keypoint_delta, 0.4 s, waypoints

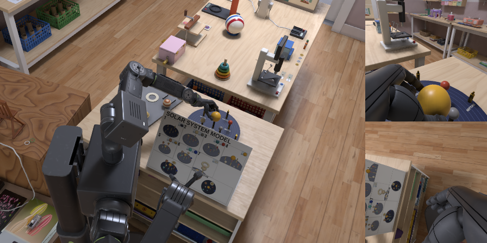R 86 986 611, -27 47 84, 53 80 -28, 81, tips 13 -10 103, 18 89 104, 3 90 105, -11 90 102, -24 88 86. L 292 1338 1263, 51 72 -48, -69 0 -72, 27, tips 18 -13 104, 11 -67 105, 5 -38 53, -9 -36 47, -18 -35 43. Base. Camera 1444, 7 74 67, 100 -10 0

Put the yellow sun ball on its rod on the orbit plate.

R501500501501500500500500500t500500500i500500500m500500500r500500500l500500500 L502507499513502515484502484t496460485i507539486m500500500r500501501l500500500 B500500500
